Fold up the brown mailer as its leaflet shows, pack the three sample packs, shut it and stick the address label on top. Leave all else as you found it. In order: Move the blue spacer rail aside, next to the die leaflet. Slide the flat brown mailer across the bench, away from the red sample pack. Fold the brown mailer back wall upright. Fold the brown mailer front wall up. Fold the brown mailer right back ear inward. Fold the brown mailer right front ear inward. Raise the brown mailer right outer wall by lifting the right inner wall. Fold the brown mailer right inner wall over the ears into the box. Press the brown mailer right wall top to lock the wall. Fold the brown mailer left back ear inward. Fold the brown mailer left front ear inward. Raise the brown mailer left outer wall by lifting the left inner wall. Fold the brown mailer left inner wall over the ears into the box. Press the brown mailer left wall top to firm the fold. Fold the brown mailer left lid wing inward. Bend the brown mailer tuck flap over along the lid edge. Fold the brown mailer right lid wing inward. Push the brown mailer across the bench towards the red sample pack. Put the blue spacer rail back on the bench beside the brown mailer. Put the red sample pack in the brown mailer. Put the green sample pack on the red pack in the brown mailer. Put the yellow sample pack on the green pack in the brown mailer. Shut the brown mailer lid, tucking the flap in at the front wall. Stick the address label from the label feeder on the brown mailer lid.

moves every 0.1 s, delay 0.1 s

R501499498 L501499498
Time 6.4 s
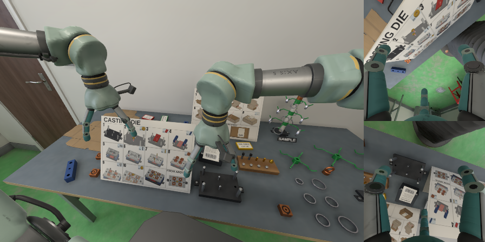C535 R520582316500600500407500537142t500418647i571541647m429541647e584514287 L442569339500600500593500463142t500582647i571459647m429459647e390500292 E522535

B500502500
B499507501
L500498499 B497514503
B496522505
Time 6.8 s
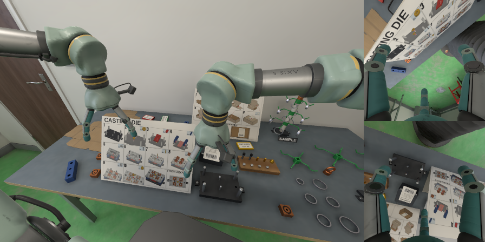C535 R520582316500600500407500537142t500418647i571541647m429541647e583514287 L442568339500600500593500463142t500582647i571459647m429459647e390500292 E522535

L496499499 B494530506
B493536507
R497499500 B492542508
B491547510
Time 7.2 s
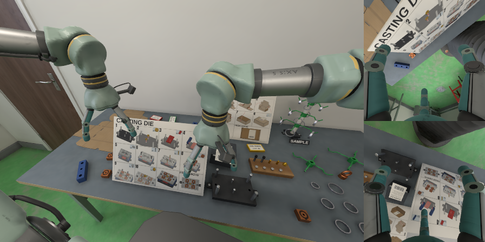C535 R520582316500600500407500537142t500418647i571541647m429541647e586514287 L442568339500600500593500463142t500582647i571459647m429459647e392500292 E522535

B490552511
B489556511
B489559511
B488561512
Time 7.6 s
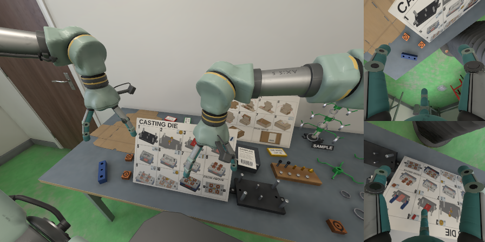C535 R520582316500600500407500537142t500418647i571541647m429541647e586514287 L442568339500600500593500463142t500582647i571459647m429459647e393500292 E522535

B488563513
B488564513
B488564513
B488563513
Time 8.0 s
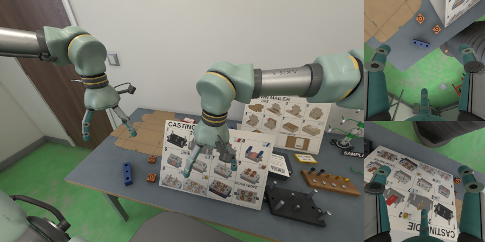C535 R520582316500600500407500537142t500418647i571541647m429541647e587514286 L442569339500600500593500463142t500582647i571459647m429459647e394500292 E522535

B488561512
B489558512
B489554511
B490550510
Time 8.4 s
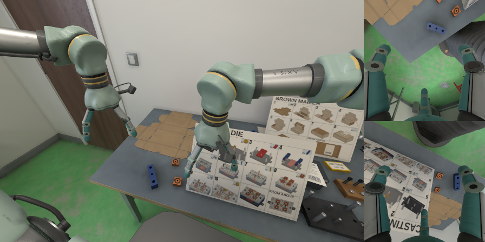C535 R521582316500600500407500537142t500418647i571541647m429541647e588514286 L442569339500600500593500463142t500582647i571459647m429459647e394500292 E522535

B491544509
B493539508
B494533507
B495526505
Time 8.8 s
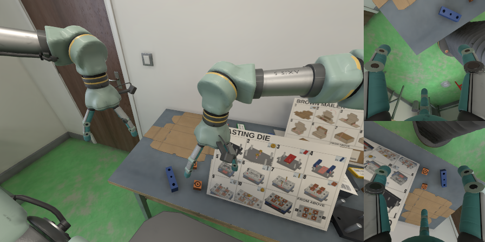C535 R521582316500600500407500537142t500418647i571541647m429541647e587514287 L443569339500600500593500463142t500582647i571459647m429459647e393500292 E522535

B496519504
B498511502
B499505501
B500504500
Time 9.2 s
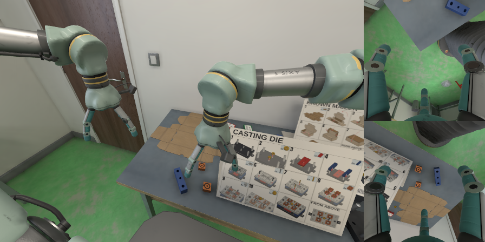C535 R521582316500600500407501537142t500418647i571541647m429541647e586514287 L443569339500600500593500463142t500582647i571459647m429459647e392500292 E522535

B501510501
B502518501
B502525502
B503532503
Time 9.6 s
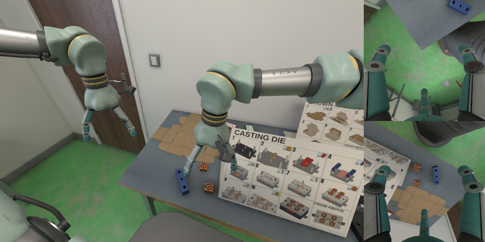C535 R520582317500600500407500537142t500418647i571541647m429541647e583514288 L441568339499600500593500463142t500582647i571459647m429459647e389500292 E522535

B503538503
B503544503
B503548504
B504553505
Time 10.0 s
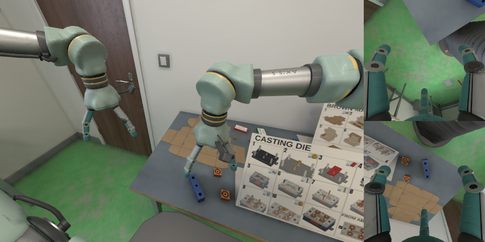C535 R520582316500600500407500537142t500418647i571541647m429541647e586514286 L442568339500600500593500463142t500582647i571459647m429459647e392501291 E522535

B505556505
B505560505
B505562505
B505563505
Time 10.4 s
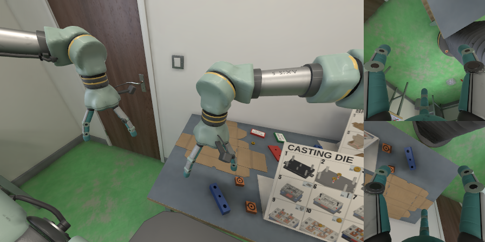C535 R520582316500600500407500537142t500418647i571541647m429541647e586514286 L442569339500600500593500463142t500582647i571459647m429459647e393500291 E522535

B505563505
B504563505
B504563505
B504561505
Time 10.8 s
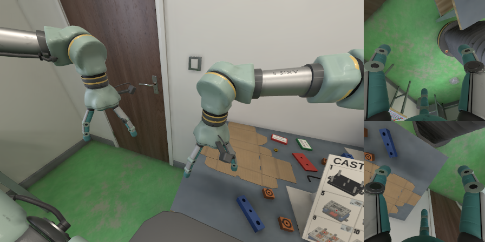C535 R520582316500600500407500537142t500418647i571541647m429541647e587514286 L442569339500600500593500463142t500582647i571459647m429459647e393500290 E522535

B504558505
B504554505
B504549504
B504544504
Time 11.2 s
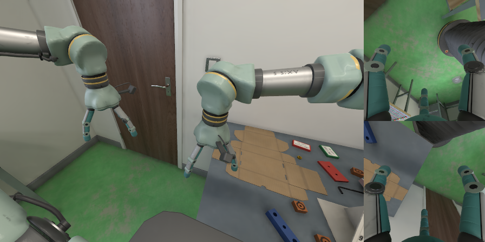C535 R521582316500600500407501537142t500418647i571541647m429541647e587514286 L442569339500600500593500463142t500582647i571459647m429459647e394500291 E522535

B503539503
B503533503
B502527502
B502520502
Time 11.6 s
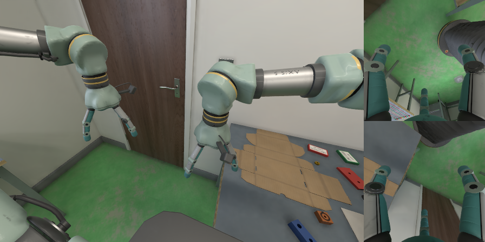C535 R521582316500600500407500537142t500418647i571541647m429541647e587514286 L443569339500600500593500463142t500582647i571459647m429459647e393500291 E522535

B501513501
hold
hold
hold
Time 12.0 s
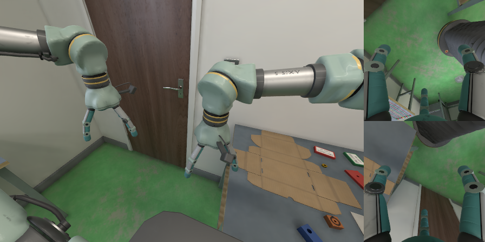C535 R521582316500600500407501537142t500418647i571541647m429541647e585514287 L443569339500600500593500463142t500582647i571459647m429459647e392500291 E522535

hold
hold
hold
hold
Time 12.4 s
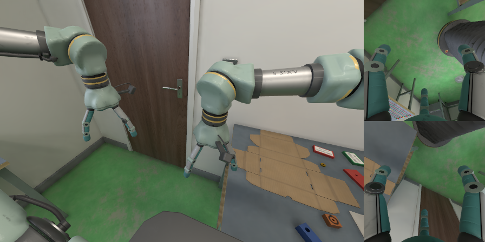C535 R520582316500600500407500537142t500418647i571541647m429541647e584514288 L442569339500600500593500463142t500582647i571459647m429459647e390500292 E522535

hold
hold
hold
hold
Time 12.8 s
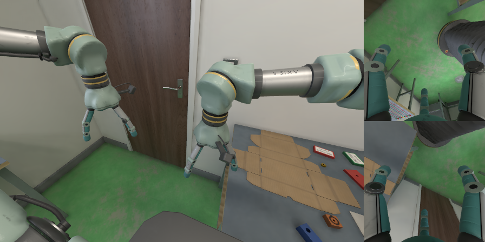C535 R520582316500600500407500537142t500418647i571541647m429541647e584514287 L442568339500600500593500463142t500582647i571459647m429459647e390500292 E522535

hold
E499501
E484507
E456519
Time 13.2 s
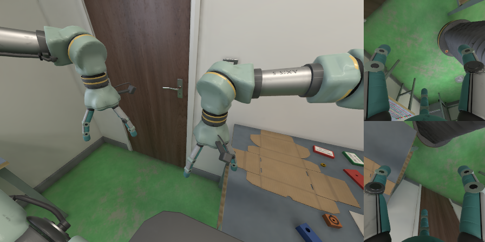C535 R520582316500600500407500537142t500418647i571541647m429541647e584514288 L442569339500600500593500463142t500582647i571459647m429459647e390500292 E521536

E424532
E403541
E402541
E423532
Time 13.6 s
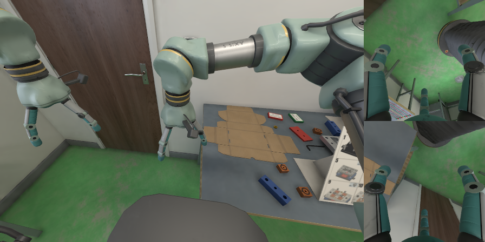C542 R493580320500600500400500508142t500418647i571541647m429541647e562511311 L412566318500600500600500492142t500582647i571459647m429459647e376498257 E504543

hold
hold
hold
hold
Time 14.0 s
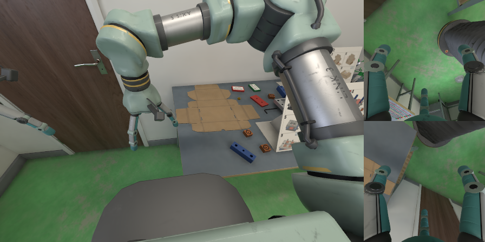C547 R475578317500600500401500487142t500418647i571541647m429541647e544510324 L395564299500600500599500513142t500582647i571459647m429459647e374496232 E492548

hold
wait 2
R528506501500494500500t500507500i494496500m506496500
R555514503500488500500t500512500i490494500m510494500
R577521506500483500500t500511500i490494500m510494500
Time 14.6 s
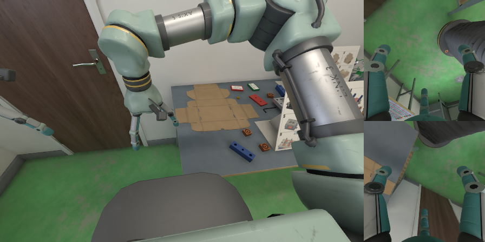C547 R479579318501600500401501483139t500422647i567539647m433539647e546510324 L395564298500600500599500514142t500582647i571459647m429459647e374496232 E492548

R584522506500481500500t500509499i491495499m509495499
R583522505500481500500t500506500i491495500m509495500
R582522504500481500500t500505500i490495500m510495500
R581522504500481500500t500505500i490494500m510494500
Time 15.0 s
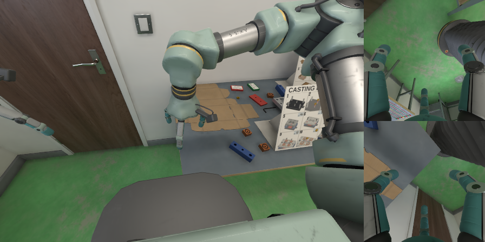C547 R505587320500600500407500463112t500434647i555532647m445532647e571514324 L395564298500600500599500514142t500582647i571459647m429459647e373496232 E492548

R582522505500481500500t500507500i490494500m510494500
R582522505500481499500t500508500i490494500m510494500e576517467
R582523505500481499500t500508500i490494500m510494500e572518461
R579524505500482499500t500508500i496498500m504498500e567520457
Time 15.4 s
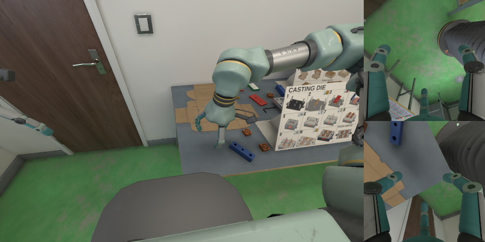C547 R533595322500600500418500443088t500443647i543525647m457525647e598521316 L395564298500600500599500514142t500582647i571459647m429459647e373496232 E492548

R574527504500485500500t500509500i496498500m504498500e560524456
R565531504500490500500t500509500
R555536503t500502499i496498499m504498499
R548540503501498499500t500511498i483490496m517490496
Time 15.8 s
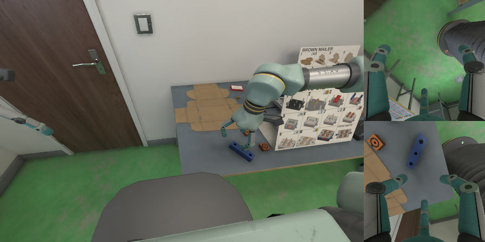C547 R557604324499600500428499431074t500453647i538522647m462522647e620528302 L395564299500600500599500514142t500582647i571459647m429459647e373496232 E492548

R543539503t500502500i497498500m503498500e525533476
R531527502t500513498i489493497m511493497
R517514500t500499501i508505502m492505502
Rt500498501
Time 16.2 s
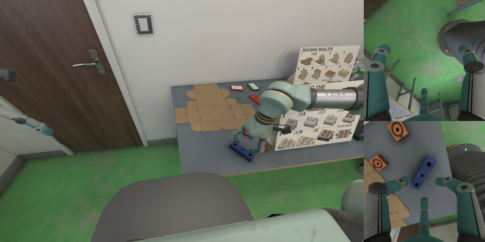C547 R570617325499600500429500430052t500462645i528516645m472516645e629539292 L395564299500600500599500514142t500582647i571459647m429459647e373496232 E492548

hold
hold
Ri502501500m498501500
hold
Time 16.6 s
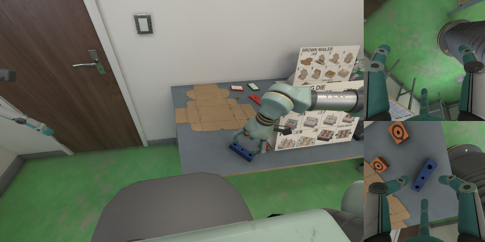C547 R571617325500600500429500430069t500457647i536521647m464521647e630540291 L395564299500600500599500514142t500582647i571459647m429459647e373496232 E492548

R500498499
R500497499
hold
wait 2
R499514498t500504500i496498500m504498500
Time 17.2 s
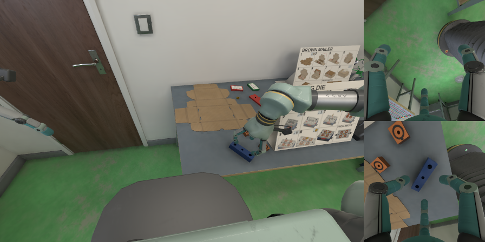C547 R571617325500600500429500430070t500457647i537522647m463522647e630540291 L395564299500600500599500514142t500582647i571459647m429459647e373496232 E492548

R498529497500501500500t500505500i495497500m504497500
R497540497t500505500m505497500
R498540497t500505500i495497500m505497500
R499533498t500506500i495497500m505497500
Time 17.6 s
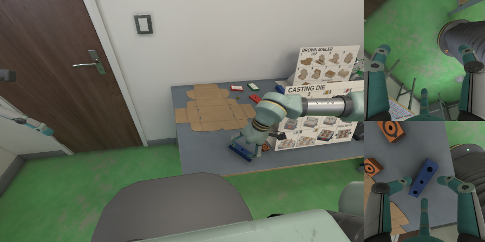C547 R570626324500600500428500430060t500462647i533519647m467519647e629543294 L395564299500600500599500514142t500582647i571459647m429459647e373496232 E492548

R499525498t500506500i495497500m505497500
R500515498t500506500i495497500m505497500
Rt500506500i495497500m505497500
Rt500506500i495497500m505497500
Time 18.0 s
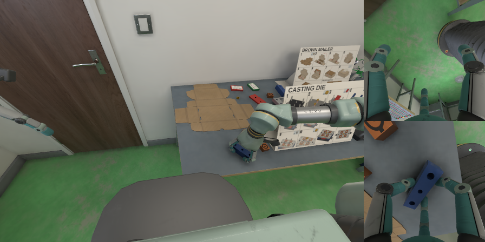C547 R570635324500600500428500430046t500469647i527516647m473516647e628547296 L395564299500600500599500514142t500582647i571459647m429459647e373496232 E492548

R500499499t500500499i495497500m505497500
Ri495497500m505497500
Ri500499499m505497499
Rm506496499
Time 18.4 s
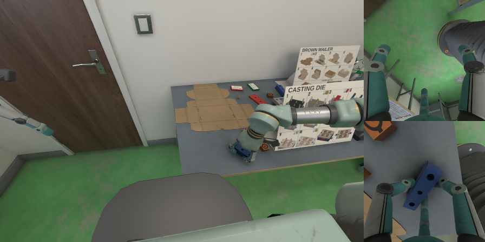C547 R570635324500600500428500430039t500469646i522513647m478513647e628548296 L395564299500600500599500514142t500582647i571459647m429459647e373496232 E492548

Rt500500501
Ri501500500m505496500
Rm505496499
Rt500500499m505496499
Rm506495499
hold
Rm506494499
Rm502496498
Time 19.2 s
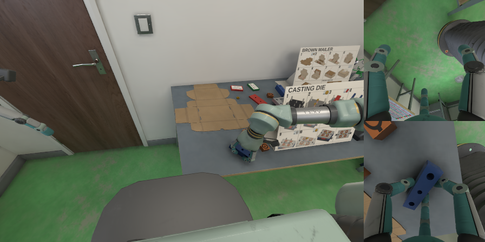C547 R570635324500600500428500430037t500468646i524513646m484512648e628548296 L395564299500600500599500514142t500582647i571459647m429459647e373496232 E492548

Rt500509497i490494496m511491493
R501496499t500518494i480489491m519486487
R500489499t500523491i475486486m525483482
R503480497500497500500t500523491i483488490m519483485
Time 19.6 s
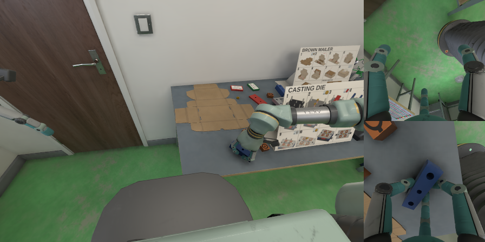C547 R570635324500600500428500430027t500469646i516511644m491510645e628548296 L395564299500600500599500514142t500582647i571459647m429459647e373496232 E492548

R508470493500492500500t500526489i492489494m512483489
R510470490500490500500i494489495m509482490
R507476492t500524490m509481490
Ri494488495m508480490
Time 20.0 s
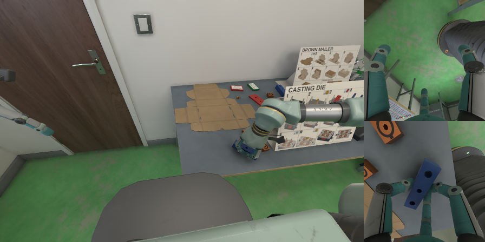C547 R571629323500600500432500427020t500469646i509509641m497509643e630545291 L395564298500600500599500514142t500582647i571459647m429459647e373496232 E492548

hold
Ri495487495m507479490
hold
R503496498501498500500i496487495m506479490
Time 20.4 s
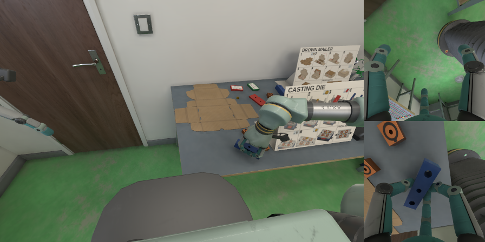C547 R572626322500600500435499424019t500468646i509508642m497509643e631544290 L395564299500600500599500514142t500582647i571459647m429459647e373496232 E492548

R516495494501490500500e509508483
R531494490501481499500t500526489i498487496m505478491
R543494487500475499500
R547493486500472500500i499487496m503478491
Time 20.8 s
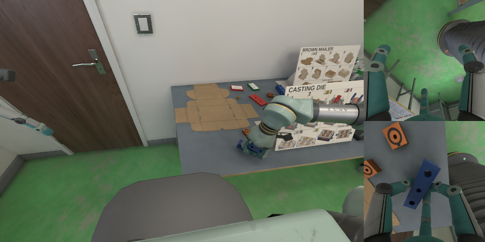C547 R577625320500600500442500418019t500468647i510508642m497508643e635546285 L395564298500600500599500514142t500582647i571459647m429459647e373496232 E492548

R548493485500471500500
R548494486500471500500
R550496490501475499500
R553499495501480499500t500527488i500486496m502478491
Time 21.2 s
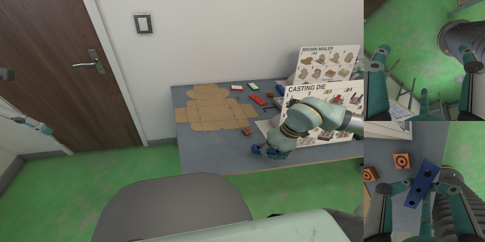C547 R593623316499600500471499404019t500468647i510507642m497508644e641551267 L395563299500600500599500514142t500582647i571459647m429459647e373496232 E492548

R555502499501484499500
R557503501500486499500i501486496m502479492
R557504502500487499500
R556504503500488499500
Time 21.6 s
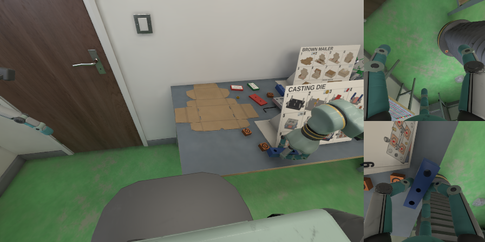C547 R611625315500600500492500400019t500467647i510507642m497507644e644556253 L395564299500600500599500514142t500582647i571459647m429459647e373496232 E492548

R550507503501491499500
R544509504501494499500
R535512503
R527513503
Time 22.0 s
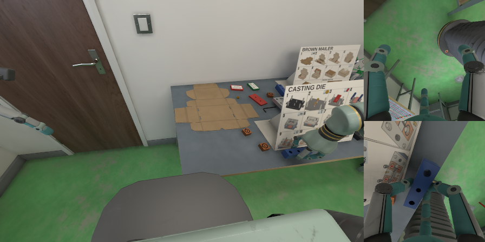C547 R629628316500600500503500400019t500467647i511507642m497507644e644557249 L395564299500600500599500514142t500582647i571459647m429459647e373496232 E492548

R516513502
R507510500
hold
R499500498t500528487i501486497m501480493
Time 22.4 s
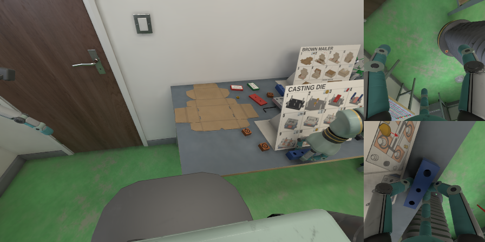C547 R636634318500600500505500400019t500467647i511507642m497507644e644557250 L395564299500600500599500514142t500582647i571459647m429459647e372496232 E492548

hold
hold
hold
R499497499
hold
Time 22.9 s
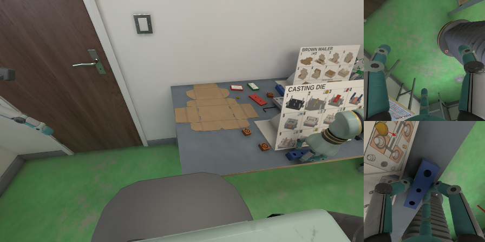C547 R636634317500600500504500400020t500468646i511507642m497508644e644557250 L395564299500600500599500514142t500582647i571459647m429459647e373496232 E492548

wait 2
R500499500t500517494i498495498m503489496
Rt500503499i500499499m500498499
Rt500499500i501500500m499500500
Rt500497500i503500500m497500500
Rt500497500i504501501m496501500
Rt500494500i510504502m490503501
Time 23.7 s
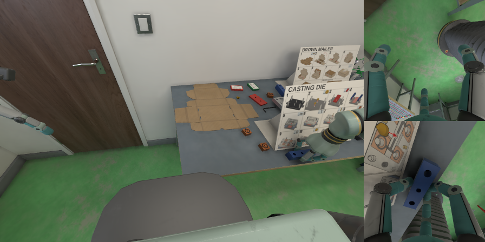C547 R636634318501600500504500400023t500465647i511508643m496509644e644557250 L395564299500600500599500514142t500582647i571459647m429459647e373496232 E492548

Rt500486500i522511503m471512502
R499498498t500486500i522512503m467514502
Rt500493500m476510501
Rt500501500i508505501m489504500
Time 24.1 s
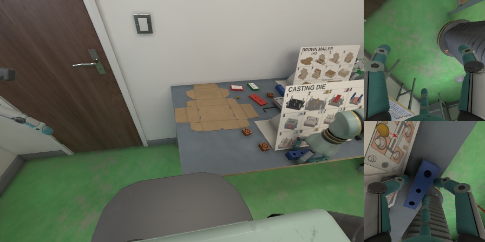C547 R636634318500600500504500400060t500453647i529517646m473518646e644557250 L395564299500600500599500514142t500582647i571459647m429459647e373496232 E492548

Rt500503500i504502500
Rt500504500i502501500
Rt500503500
hold
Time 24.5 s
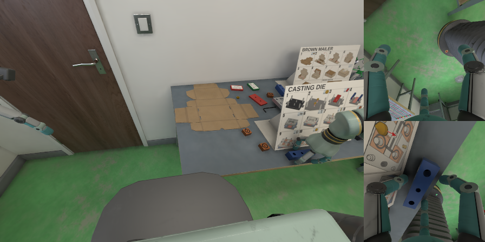C547 R636634317500600500504500400072t500455647i537522646m462522646e644557250 L395564299500600500599500514142t500582647i571459647m429459647e373496232 E492548

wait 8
R499493500
R499478502
R494465503
R483459503502502501500
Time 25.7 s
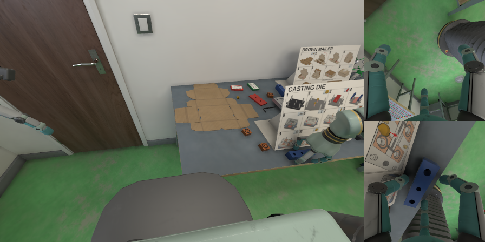C547 R636632318500600500504500400072t500456647i538522646m462522646e644557249 L395564299500600500599500514142t500582647i571459647m429459647e373496232 E492548

R466460503503505501500
R446466503506509501500
R431470503507512501500
R423473502508513501500
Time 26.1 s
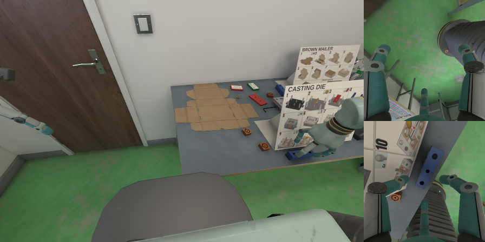C547 R627620319500600504500504400072t500456647i538522646m462522646e644556249 L395564299500600500599500514142t500582647i571459647m429459647e373496232 E492548

R422474504508514501500
R425477510509515502500
R432482522511517502500
R443490541513520503500e483478560
